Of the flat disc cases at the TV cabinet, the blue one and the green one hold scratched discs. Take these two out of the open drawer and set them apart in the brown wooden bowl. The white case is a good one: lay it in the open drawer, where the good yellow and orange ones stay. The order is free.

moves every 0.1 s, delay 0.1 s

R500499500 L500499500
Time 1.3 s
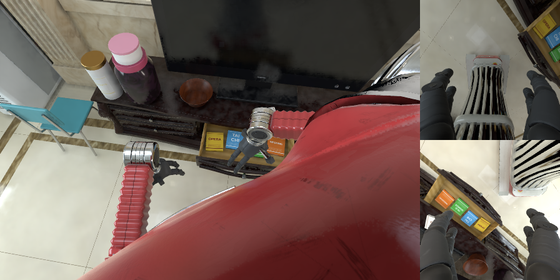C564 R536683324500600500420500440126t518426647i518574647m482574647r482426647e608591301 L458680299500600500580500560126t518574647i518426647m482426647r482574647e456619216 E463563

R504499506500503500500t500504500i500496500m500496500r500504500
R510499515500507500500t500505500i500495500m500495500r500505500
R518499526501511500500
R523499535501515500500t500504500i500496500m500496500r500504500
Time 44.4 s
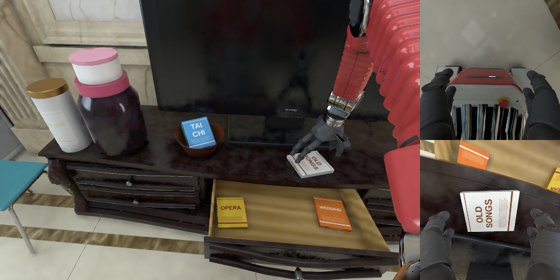C539 R596629388498600507402500479126t518421643i518579644m482579644r482421644e567506340 L478676262500600500576500565126t518574647i518426647m482426647r482574647e480626180 E460539

hold
hold
R500503500
R499509500
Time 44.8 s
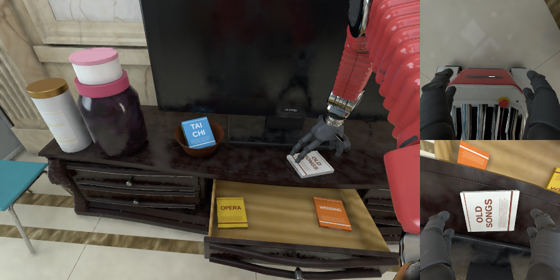C539 R596629388498600507402500479126t518421643i518579644m482579644r482421644e567507341 L478676262500600500576500565126t518574647i518426647m482426647r482574647e480626180 E460539

R500511500
R500510500
R500510499
R500511500
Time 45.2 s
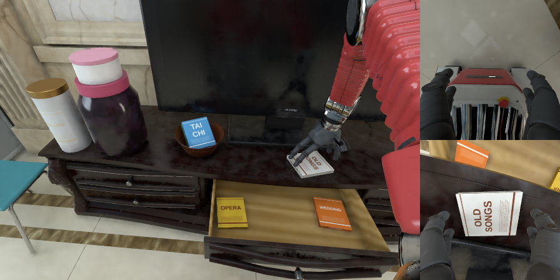C539 R596635388499600507402500479126t518421643i518579644m482579644r482421644e568511342 L478676262500600500576500565126t518574647i518426647m482426647r482574647e480626180 E460539

R499510501
R500510500
R500510500
R501509500
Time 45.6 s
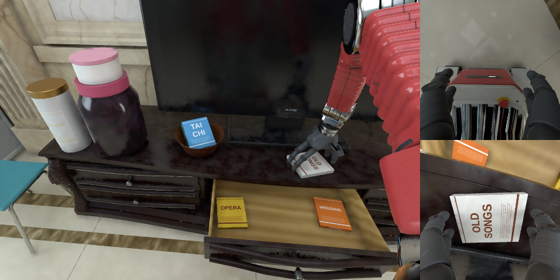C539 R596640388498600507402500479126t518421643i518579644m482579644r482421644e569515343 L478676262500600500576500565126t518574647i518426647m482426647r482574647e480626180 E460539

R501505500
R500500500
hold
hold
Rt500503502i500498501m500497501r500502501
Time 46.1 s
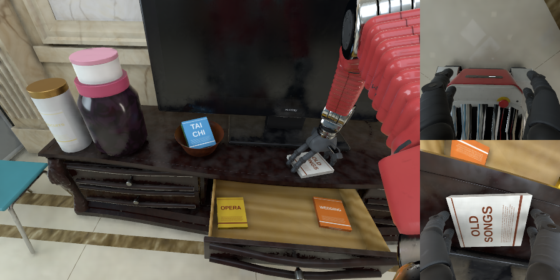C539 R596641389498600507402500479126t518421643i518579644m482579644r482421644e570516343 L478676262500600500576500565126t518574647i518426647m482426647r482574647e480626180 E460539

Rt500507503i500495503m500494503r500505503
Rt500506503
Ri500495502r500505502
Ri500494501m500496501r500506501
Rt500501500i500494500m500495500r500505500
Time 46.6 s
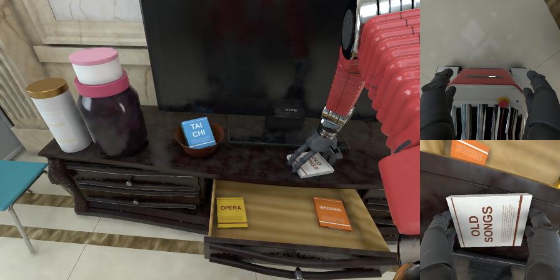C539 R596641389498600507402500479126t518427647i518573646m482573647r482427647e570516343 L478676262500600500576500565126t518574647i518426647m482426647r482574647e480626180 E460539

Rt500502500i500499500m500495500r500499500
Rt500502501i500494502m500495502r500506502
Rt500510503i500483505m500484505r500520505
Rt500518505i500470506m500472506r500533506
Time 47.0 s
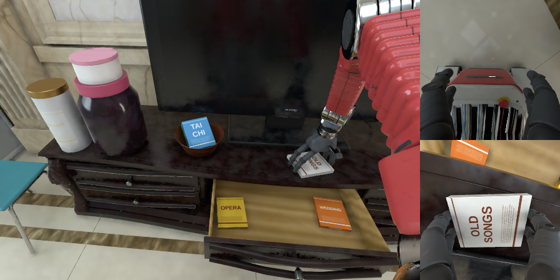C539 R596641389498600507402500479126t518427647i518571647m482571647r482429647e570516343 L478676262500600500576500565126t518574647i518426647m482426647r482574647e480626180 E460539

Rt500520505i500468506m500469506r500534506
Ri500469505r500533505
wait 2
Rt500518504
hold
R500500500
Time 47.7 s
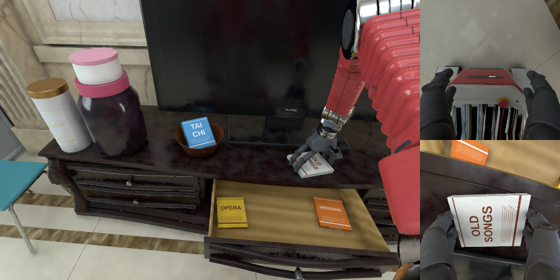C539 R596641389498600507402500479123t518430648i518568648m482569648r482431647e570516344 L478676262500600500576500565126t518574647i518426647m482426647r482574647e480626180 E460539

hold
hold
R498489496500502500500
R495479491500504500500
R490475481500506500500
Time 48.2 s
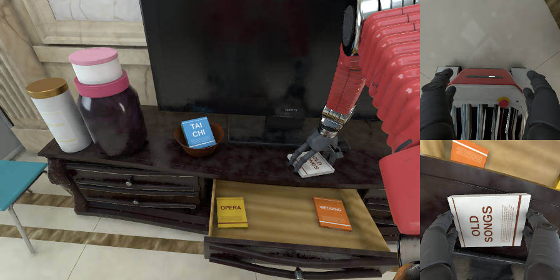C539 R595637387499600507402500482123t518430648i518568648m482569648r482431647e568512342 L478676262500600500576500565126t518574647i518426647m482426647r482574647e480626180 E460539

R486480469500507500500
R481486460500508500500
R479492456500508500500
R479496453500508500500
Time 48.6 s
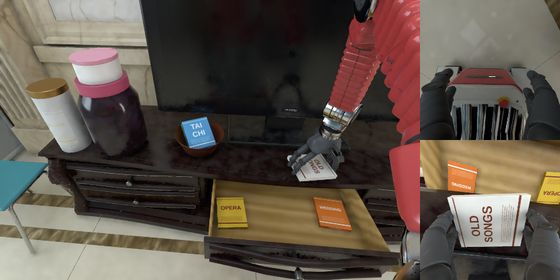C539 R587631371500600507400500493123t518430648i518568648m482569648r482431647e567499337 L478676262500600500576500565126t518574647i518426647m482426647r482574647e480626180 E460539

R478497452500509500500
R478504454499509500500
R479515460499509500500
R483530473499506501500
